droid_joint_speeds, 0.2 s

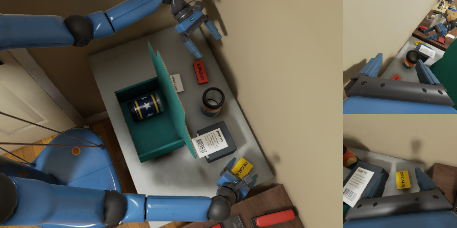R joints 24 27 63 45 -61 116, 707 -342 109, 70 36 -62, 46 -89 0, 81. L joints 5 46 50 57 -77 104, 758 88 243, 34 -80 -50, -92 -39 0, 91. Torso joints 727. Base. Camera 400 -407 1301, 13 28 -95, 92 -40 0

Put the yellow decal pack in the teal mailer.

[0.00, -0.01, 0.07, -0.02, -0.04, 0.05, 0.14, 0.00, -0.01, 0.08, -0.01, -0.03, 0.06, 0.04, -0.093, 0.000, 0.000, 0.00]
